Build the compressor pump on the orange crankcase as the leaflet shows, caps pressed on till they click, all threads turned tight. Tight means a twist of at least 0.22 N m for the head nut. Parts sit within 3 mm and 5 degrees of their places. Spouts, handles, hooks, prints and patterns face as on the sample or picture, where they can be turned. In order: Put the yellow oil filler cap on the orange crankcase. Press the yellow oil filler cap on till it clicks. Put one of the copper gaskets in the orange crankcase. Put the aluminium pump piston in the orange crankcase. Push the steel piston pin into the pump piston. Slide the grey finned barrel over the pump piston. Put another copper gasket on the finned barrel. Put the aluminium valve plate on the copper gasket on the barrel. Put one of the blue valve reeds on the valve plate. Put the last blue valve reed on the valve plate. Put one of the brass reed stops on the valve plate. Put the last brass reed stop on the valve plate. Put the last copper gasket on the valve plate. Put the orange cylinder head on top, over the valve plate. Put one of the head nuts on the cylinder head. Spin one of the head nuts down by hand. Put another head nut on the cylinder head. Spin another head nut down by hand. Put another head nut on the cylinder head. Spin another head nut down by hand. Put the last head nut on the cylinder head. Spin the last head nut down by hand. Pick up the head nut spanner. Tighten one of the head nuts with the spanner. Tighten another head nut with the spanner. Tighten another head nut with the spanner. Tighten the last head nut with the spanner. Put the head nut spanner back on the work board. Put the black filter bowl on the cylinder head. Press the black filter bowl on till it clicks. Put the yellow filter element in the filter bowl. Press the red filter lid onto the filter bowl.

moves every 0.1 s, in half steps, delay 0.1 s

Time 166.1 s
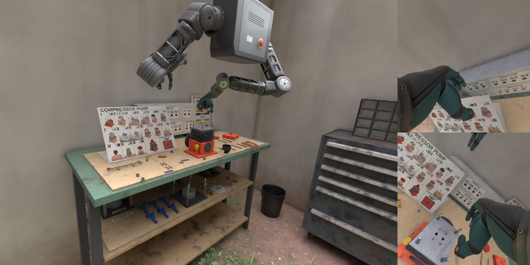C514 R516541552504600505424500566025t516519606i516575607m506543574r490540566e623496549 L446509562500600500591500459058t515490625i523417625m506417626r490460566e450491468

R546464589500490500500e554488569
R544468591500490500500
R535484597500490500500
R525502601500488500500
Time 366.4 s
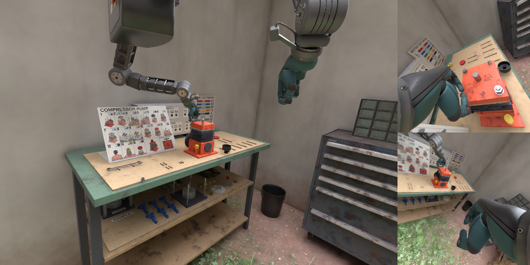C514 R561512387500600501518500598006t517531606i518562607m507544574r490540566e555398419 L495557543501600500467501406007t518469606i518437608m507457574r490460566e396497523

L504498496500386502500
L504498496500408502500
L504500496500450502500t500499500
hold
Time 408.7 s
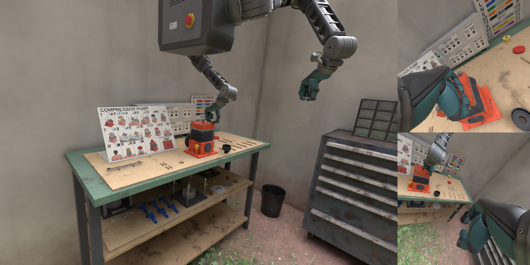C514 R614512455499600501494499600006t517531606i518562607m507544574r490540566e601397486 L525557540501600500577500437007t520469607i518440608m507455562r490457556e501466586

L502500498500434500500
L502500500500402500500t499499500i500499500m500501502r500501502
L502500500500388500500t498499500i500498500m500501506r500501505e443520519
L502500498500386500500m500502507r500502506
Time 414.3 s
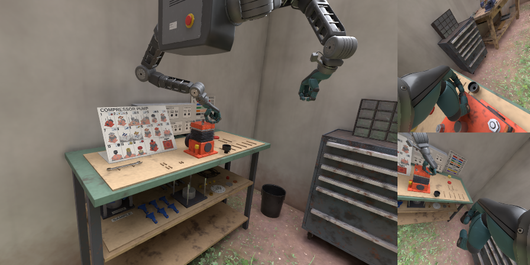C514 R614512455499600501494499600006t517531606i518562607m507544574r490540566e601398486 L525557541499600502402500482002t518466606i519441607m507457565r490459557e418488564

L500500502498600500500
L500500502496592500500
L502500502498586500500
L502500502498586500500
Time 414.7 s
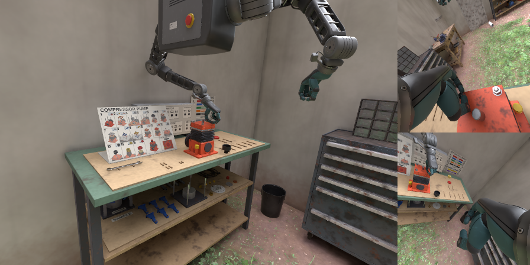C514 R614512455499600500494499600006t517531606i518562607m507544574r490540566e601398486 L525557541499600501412499548002t519465606i519441608m507456563r490458556e427475585

L502500500498588500500
L502500500498588502500
L502500500498598502500
L502500498498610500500
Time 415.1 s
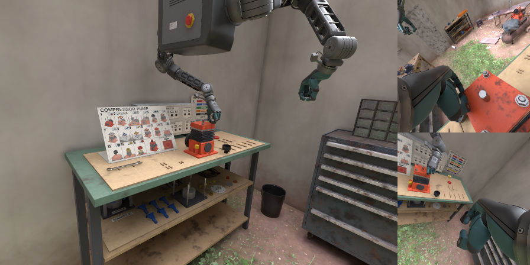C514 R614512455499600500494500600006t517531606i518562607m507544574r490540566e601398486 L525557540499600501455498589002t519465606i519441608m507456563r490458556e441471594

L502498498498618500500
L502498496500620502500
L502498496500622502500
L502498496498622502500e616504485
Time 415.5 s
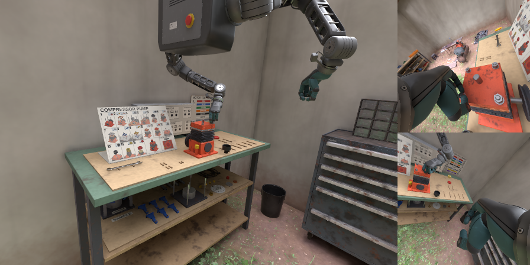C514 R614512456499600500494499600006t517531606i518562607m507544574r490540566e601398486 L525557540500600502534499594002t519466606i519442607m507456563r490458556e460473595

L502500496498620502500
L500500496500620502500
L500500496500622502500e595490474
L500500496500622502500
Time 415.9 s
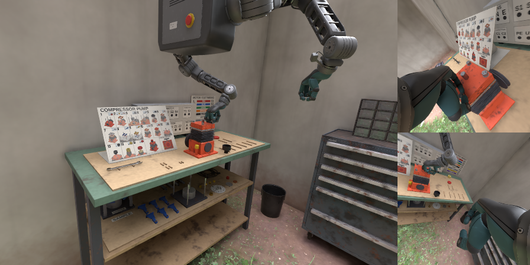C514 R614512456499600500494499600006t517531606i518562607m507544574r490540566e601397486 L525557540500600501593500538002t520466606i519442607m507456563r490458556e480474591

L498500496500620502500
L498500496500620502500
L498500496500600502500t497494497m500499500r500499499
L498500496500570502500e540480489
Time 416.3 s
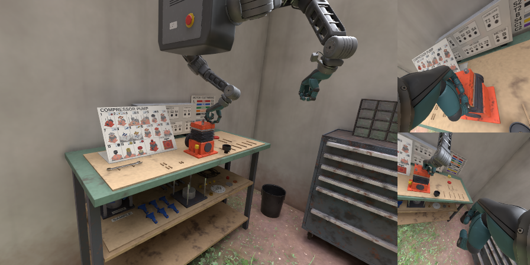C514 R614512456499600500494500600006t517531606i518562607m507544574r490540566e601397486 L525557540500600501587500451002t520466606i519442607m507455563r490457556e498469586

L496500496500540502500
hold
hold
Lt498495498
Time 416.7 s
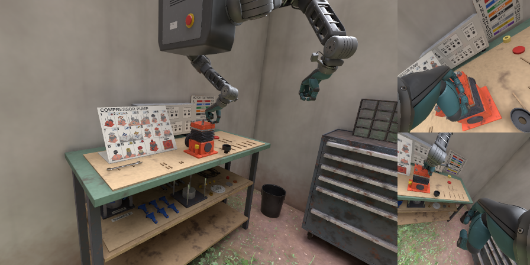C514 R614512456499600501494499600006t517531606i518562607m507544574r490540566e601397486 L525557540499600501578501437003t519466606i519442607m507455563r490457555e501467586

Lt499498499i500502499
Lt500501500i500499500
Lt500503500i500497500
hold
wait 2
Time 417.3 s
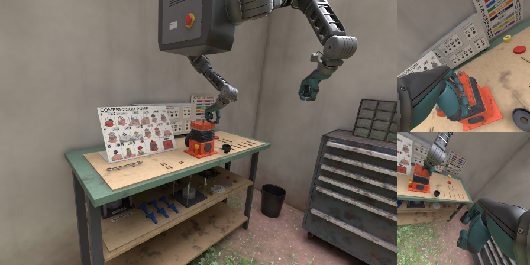C514 R614512455499600500494499600006t517531606i518562607m507544574r490540566e601397486 L525557540499600501578501437007t519469606i519439607m507455563r490457555e501467586

L500500498502468498500
L502500498502426498500
L502500500502396498500t500499500i500499500m500501502r500501502
L502500500500388500500t499499500m500501505r500502504
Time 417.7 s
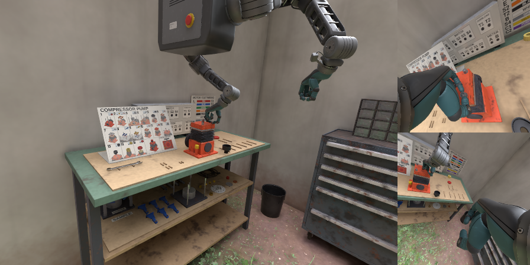C514 R614512455499600500494499600006t517531606i518562607m507544574r490540566e601397486 L525557539500600501594501465007t519469606i519439607m507455563r490457555e498470586

L500500500500386500500i499499500m500501506r500502506
L500500500500388498500
L500500500502388498500t499500500e419506524
L500500500500388498500
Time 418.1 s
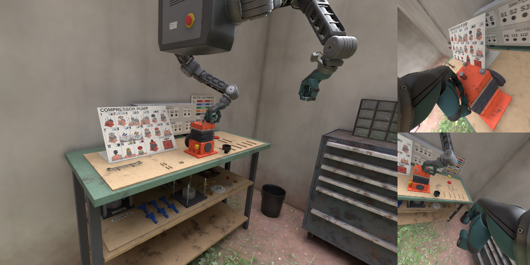C514 R614512455499600501494499600006t517531606i518562607m507544574r490540566e601397486 L525557540499600501586500552007t518469606i518438607m507456569r490459561e480474591

L502500500500386498500
L500500500500388498500
L502500500500388500500e400490513
L502500500500388498500
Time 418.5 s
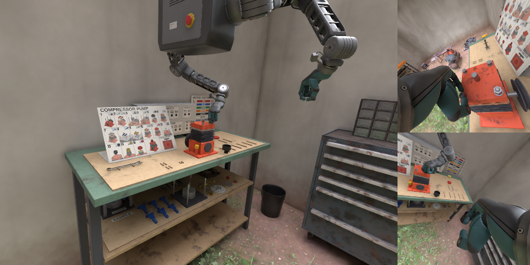C514 R614512455499600501494499600006t517531606i518562607m507544574r490540566e601398486 L525557540499600501523499597007t518469606i518438607m507456569r490459562e460474594

L502500500502386498500m500500501
L498500500502388498500m500501503r500501502
L500500500500396498500m500501503r500501503
L500500500500408496500m500500502r500500503
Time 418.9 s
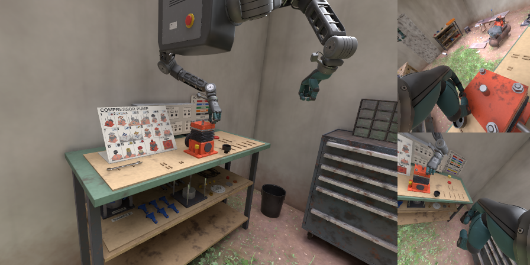C514 R614512455499600501494499600006t517531606i518562607m507544574r490540566e601398486 L525558541498600502455498589006t518469606i518438607m507457571r490460563e445472594

L502500498500418496500m500500502r500500502
L500498498500420498500
L500500498500420500500r500500501
L500500498502418500500
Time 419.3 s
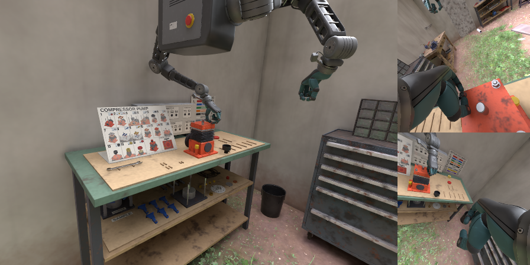C514 R614512456499600501494499600006t517531606i518562607m507544574r490540566e601398486 L525558541499600501410498543006t518469606i518438607m507457573r490460565e429474587

L500500498502410498500m499499501
L500500500502400498500
L500500500502392498500
L500500500502388500500
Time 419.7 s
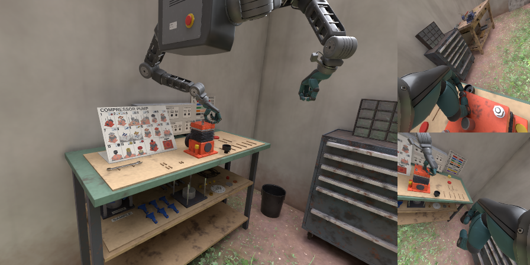C514 R614512456499600501494499600006t517531606i518562607m507544574r490540566e601398486 L525558541499600501403499477007t518469606i518438607m506456574r490460566e419486568

L498500500502386500500e502576358
L498500500502384500500
L500500498502384500500e544564353
L500500496502390500500
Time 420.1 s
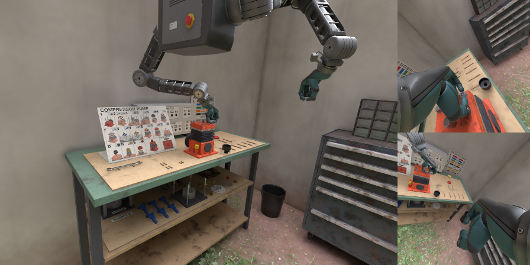C514 R614512455499600500494500600006t517531606i518562607m507544574r490540566e601397486 L523558542500600500449500414007t518469606i518438607m506456574r490460566e421499539

L500500496502426502500
L500500496500468502500
hold
hold
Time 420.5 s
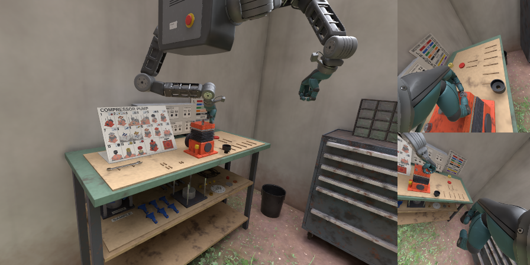C514 R614512456499600500494499600006t517531606i518562607m507544574r490540566e601397486 L523558541500600501480501402007t518469606i518438607m506456574r490460566e427503528

hold
hold
Lt500495500i501505500
hold
hold
